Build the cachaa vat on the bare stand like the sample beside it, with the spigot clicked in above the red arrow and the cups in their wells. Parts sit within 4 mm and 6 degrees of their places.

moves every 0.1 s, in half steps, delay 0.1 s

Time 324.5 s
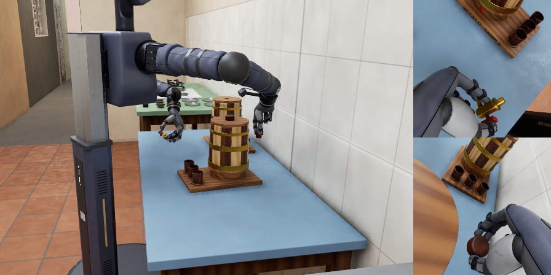C517 R557598613500600499497501600028t515524624i524567625m506568625r490541557l479541552e525530520 L459617651445558440418447524035t515482625i521441626m504424625r488448620l472438609e405562737

R466446606502530500500e545490553 L526492536492456527500
R466448606500530500500e552486569 L529494542492456529500
R469450608500530500500e553486583 L529496546490458529500
R469454610500530502500e552482593 L529498552488458529500
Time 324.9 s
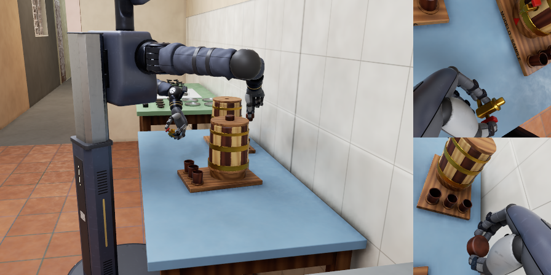C517 R549587636501600500518500598028t515524624i524567625m506568625r490542556l478541551e534528532 L466615659458543420427432502035t515482625i521441626m504424625r488448620l472438609e401560738

R469456612500530502500 L531498556488458529500
R469460612500530500500 L532500560488458529500
R469464614502528500500 L534502564488460531500
R469468616502528500500 L534506570486460531500
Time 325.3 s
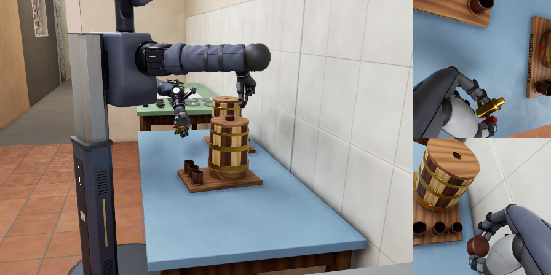C517 R543578660500600499539500592028t515524624i524567625m506568625r490542556l478541551e545524555 L473614671478528407445417489035t515482625i521441626m504424625r488448620l472438609e397559739

R471474616500530500500 L535508574486460531500e500494500
R471478618500530500500 L535510578486460531500e506494500
R469482620502528500500 L537512584484462531500e514498499
R469490618502528500500 L537514586484462533500
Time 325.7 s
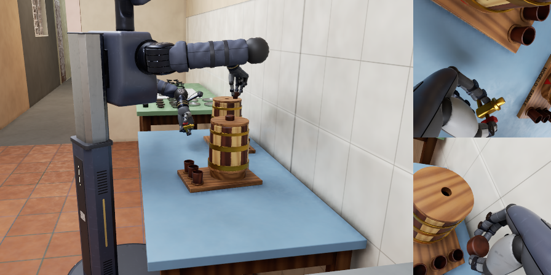C517 R535572689500600500560500580028t515524624i524567625m506568625r490542556l478541551e546519591 L483616689504513401473405486035t515482625i521441626m504424625r488448620l472438609e397559739

R473496612500526498500 L541514586484464531500
R474504604500524498500e455494619 L541512582486468529500
R479510583502520500500 L538510568487476523500
R486514559502514500500 L533508550491482517500
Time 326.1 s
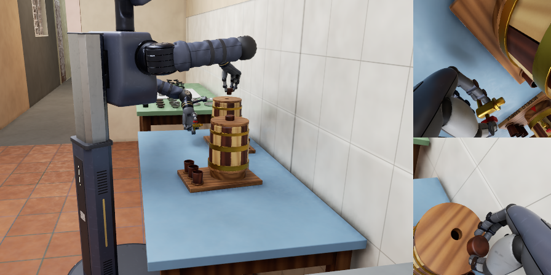C517 R530572709500600499572500569028t515524624i524567625m506568625r490542556l478541551e540519612 L491618705524506403495400493035t515482625i521441626m504424625r488448620l472438609e402560738

R492516533500508500500 L526506528496488508500
R497512514 L519500513500494504500
R500506502
L502500500500500500500
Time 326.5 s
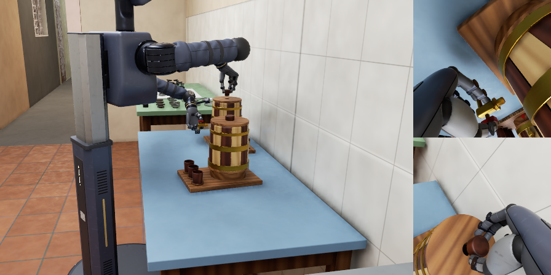C517 R529575716500600499576500566028t515524624i524567625m506568625r490542556l478541551e534520622 L496619711530504405501400496035t515482625i521441626m504424625r488448620l472438609e409561737

hold
hold
R500504500502502498500
R500510502
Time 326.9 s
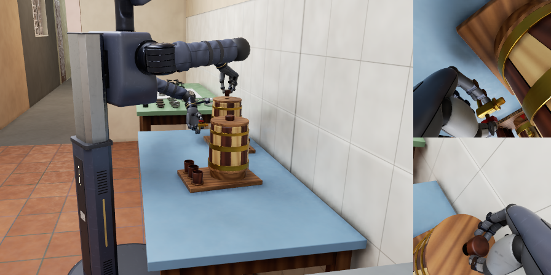C517 R529575715500600500576500566028t515524624i524567625m506568625r490542556l478541551e535520621 L496619711530504405501400496035t515482625i521441626m504424625r488448620l472438609e409561737

R500516502
R500518502
R500518502
R500516500t500521494i498489497m500489496r500501500
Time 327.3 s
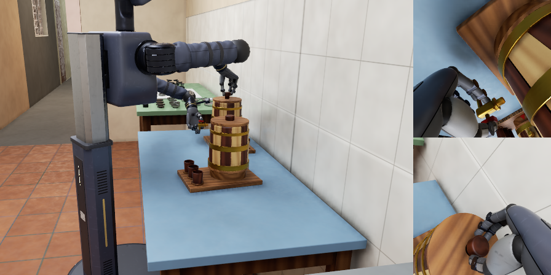C517 R529578716501600500576499565028t515524624i524567625m506568625r490542556l478541551e534522622 L496619711530504405501400496035t515482625i521441626m504424625r488448620l472438609e409561737

R500512498
R500512498
hold
hold
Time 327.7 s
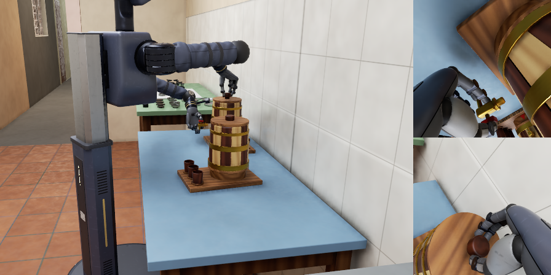C517 R529579716501600501576498565028t515524624i524567625m506567625r490543556l478542551e534523622 L496619711530504405501400496035t515482625i521441626m504424625r488448620l472438609e409561737

R502500502500500500500
hold
R500502500
hold
hold
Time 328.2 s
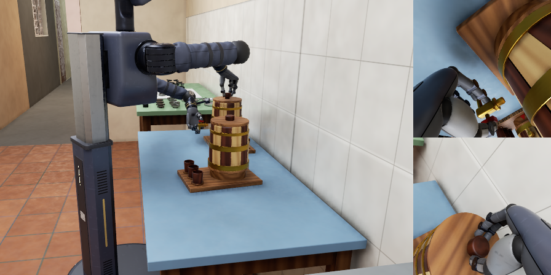C517 R529579716501600501576498565028t514524624i524567625m506567625r490543556l478542551e534523622 L496619711530504405501400496035t515482625i521441626m504424625r488448620l472438609e409561737

hold
R500500500
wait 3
Rt502519496i499491498m500491497
Rt501508499i499496499m500496499
Rt500499500i500501500m500501500
Rt500498500i500502500m500502500
Rt500497500i500503500m500503500
Rt500497500i500504500m500504500
Rt500492500i500510500m500510500r500499502l500499501
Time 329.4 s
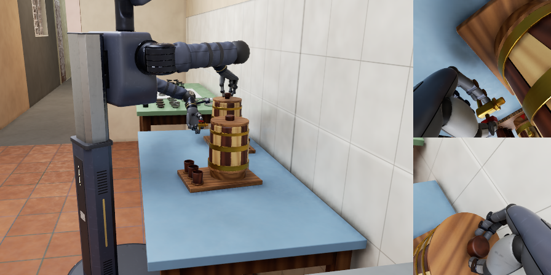C517 R529579716501600501576498565035t514521625i524570625m506570626r490543556l478541551e534523622 L496619711530504405501400496035t515482625i521441626m504424625r488448620l472438609e409561737

Rt501494500m500508500r500498506l501498505
Rr500499505l500499504
Rl500499503
Rr500500502l500500502
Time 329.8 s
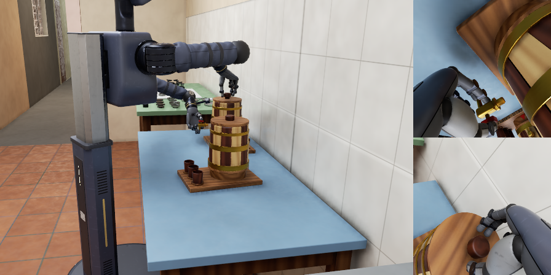C517 R529579716501600501576498565050t515514625i524579625m506579626r490541561l478540555e534523622 L496619711530504405501400496035t515482625i521441626m504424625r488448620l472438609e409561737

R500504498r500500502
R498510496r500500502l501500502
Rr500500502
R500496500r500500502l500500502
R498482500
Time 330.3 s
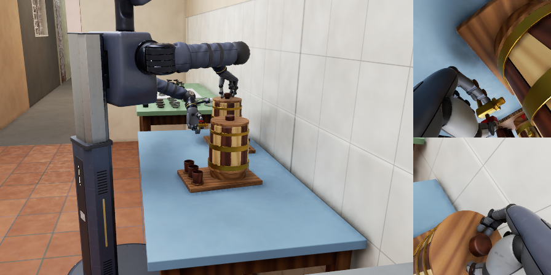C517 R529581716501600501576498565050t515514625i524579625m506579626r490541564l479539558e535524622 L496619711530504405501400496035t515482625i521441626m504424625r488448620l472438609e409561737

R494470500r500499501l500500501
R488466493498498502500r500499501
R481466487
R479472481
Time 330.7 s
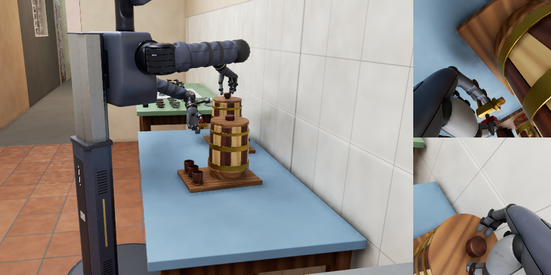C517 R528576716501600501576499565050t515514625i524579625m506579626r490540566l478539559e535522622 L496619711530504405501400496035t515482625i521441626m504424625r488448620l472438609e409561737

R479482479500498500500
R483496481
R487504485
R493506490
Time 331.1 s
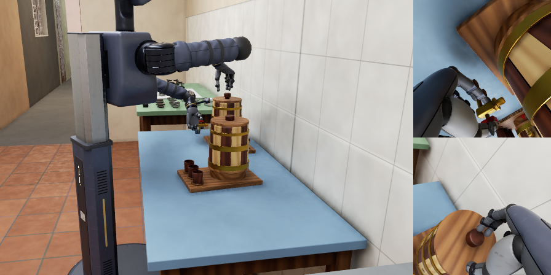C517 R523572711501600500575499566050t515514625i524579625m506579626r490540566l478539559e536520619 L496619711530504405501400496035t515482625i521441626m504424625r488448620l472438609e409561737

hold
hold
hold
R500504500 L506500500
R500510500 L512500501
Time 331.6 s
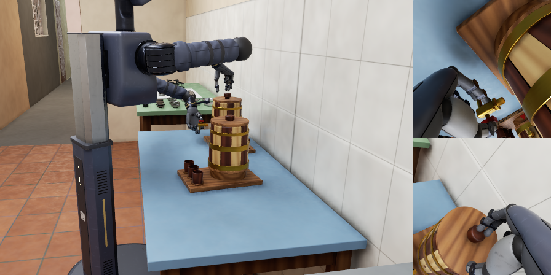C517 R523573710501600500575499566050t515514625i524579625m506579626r490540566l478539559e536520619 L496619711530504405501400496035t515482625i521441626m504424625r488448620l472438609e409561737

R502514502e498502504 L518498501500502498500
R502518502e498504504 L522498501
R500518500e500504500 L522498501
R498522498 L518500503
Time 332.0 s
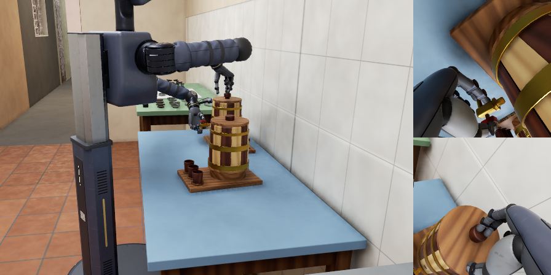C517 R523575711501600500575499566050t515514625i524579625m506579625r490540566l478539559e536521619 L500619711530504405500400496035t515482625i521441626m504424625r488448620l472438609e413561735

R500528498 L516500505
R500534500m501502501 L516502505
R500538500i500501500 L514502505
R500540498 L510500503
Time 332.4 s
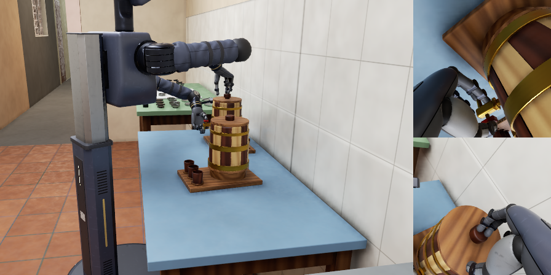C517 R523576711502600502575497566049t515514625i524579625m506578624r490540566l478539559e536521619 L503619712530504405500400496035t516482624i521441626m503423625r488448620l472438609e417562734

R500538498 L506500504
R498536498m501503502
R498536498i500502501
Rm501503502
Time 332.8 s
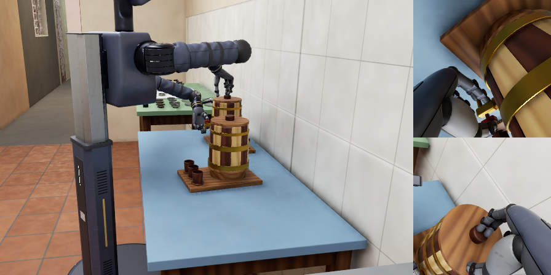C517 R523578711503600503575495566049t515514625i524579625m506578624r490540566l478539559e536523619 L504619712530504405500400496035t516482624i521440626m503423625r488448620l472438609e418562733

Rm501504503
hold
Ri500502502 L504502504
Rm501504503 L506502504
Rm501505503 L510502505
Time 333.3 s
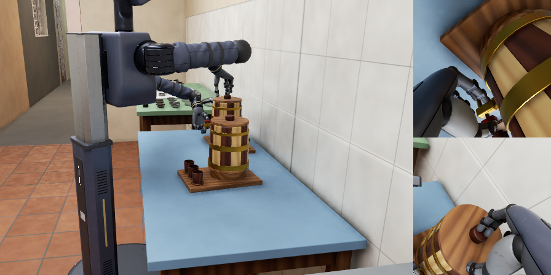C517 R523578711504600504575495566050t515514625i524579626m506578625r490540566l478539559e536523619 L504619712530504405500400496035t516482624i521440626m503423625r488448620l472438609e418562733

L516502507
L520502507
Ri500501500 L527502508
L529502508
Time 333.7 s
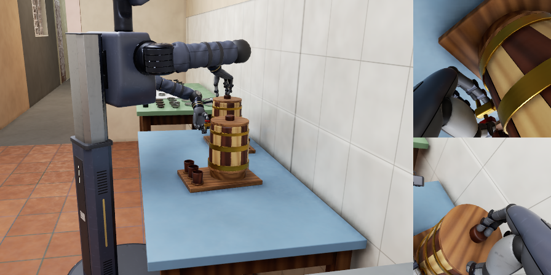C517 R523578711504600504575495566051t515514625i524580626m506580626r490540566l478539559e536523619 L505619712529504404500400496035t512482624i521440626m503423625r488448620l472438609e420562732

L529500508
L529500508
Ri500499500m502502502 L529500508
R504538502i500498499 L529500508m501508498
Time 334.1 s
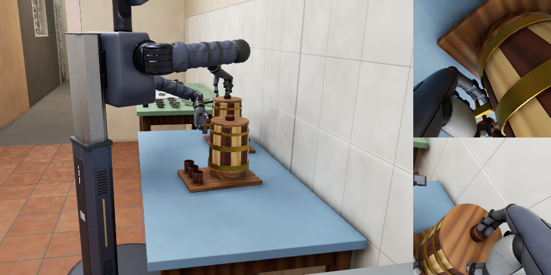C517 R522578711504600504575494566052t515514625i524581626m506581626r490540566l478539559e536523619 L506619712528504404501400496035t510482624i521441626m503423626r487447620l472438609e423563731

Rm502501501
Li499510497
Ri500497500
L531498508
hold
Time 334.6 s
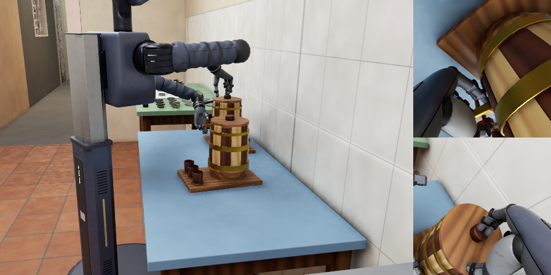C517 R523578711504600503575495566052t515514625i524581625m506580625r490540566l478539559e536523619 L506619712528504404501400496035t509481624i521440627m503422626r487446620l472438609e424563731

Rm502501503 L535500510
Ri499496500 L537502510
Rm502500503 L539502512
Ri499495500 L541502512
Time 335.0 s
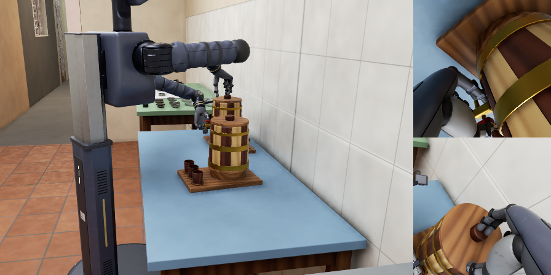C517 R523578711504600503575495566052t515514625i524581625m506581625r490540566l478539559e536523619 L506619712527504404502400496035t510481624i521440627m503422626r486447620l472438609e425563730

Ri500496500
Rm502498502
Li500508498
Rm501497502
hold
R504534504i500499500m501496502 L535502510
R504530504 L529502508
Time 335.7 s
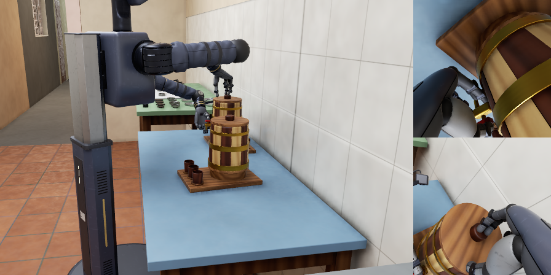C517 R523578710505600503575494565051t515514625i523578625m507582625r490540566l478539559e536523619 L507619713527504404502400496035t510481624i521439627m503422626r486446621l472438609e426563730

R504524502m501496502 L520502507
R502518502m501496502 L510502503
R502514502i500502501 L502502502
R502512500i500502500m501497501 L496502500
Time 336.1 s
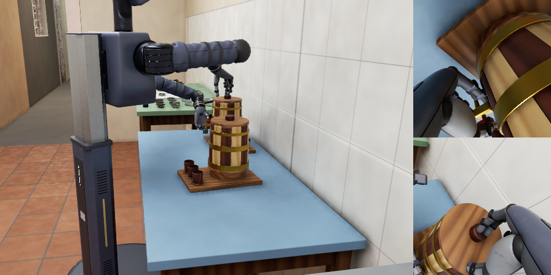C517 R523578711503600502575496566049t515514625i523577625m507580626r490540566l478539559e536522619 L506619712528504404501400496035t511481624i521439627m504422626r486446621l472438609e422562732

L492504498
R498514498 L490504499t504479495
R496512500m500500501 L490504499t502479495
Rm499501501
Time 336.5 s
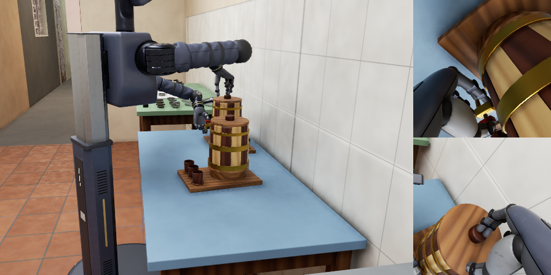C517 R524578711502600501575497566049t515514625i523579625m508577626r490540566l478539559e536522619 L505619712530504405500400496035t514480624i521439627m504422626r487447620l472438609e419562733

hold
R496512498
Rm500502501 Lt501484497i499507498m500507499
R496508498 Lt500495499i500502499m500502499
